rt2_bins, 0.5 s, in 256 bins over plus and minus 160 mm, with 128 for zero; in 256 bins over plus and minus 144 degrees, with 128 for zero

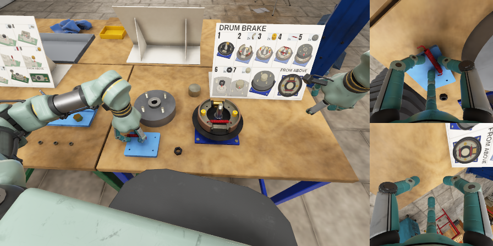R 552 -325 165, 41 -9 -91, 66 -65 36, 56, tips 0 -36 146, 31 18 147, -31 18 147. L 374 273 29, 0 0 -100, 98 17 0, 31, tips 0 23 147, 20 -11 147, -20 -12 147. Base. Head 13 54. Camera 97 16 564, 57 13 -81, 22 -97 0

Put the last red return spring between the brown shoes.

0 128 128 128 128 128 128 156 128 128 128 128 128 128 128 128 128 128 128 128 128 128 128 224 128 122 128 123 131 128 133 131 128 128 128 128 128 128
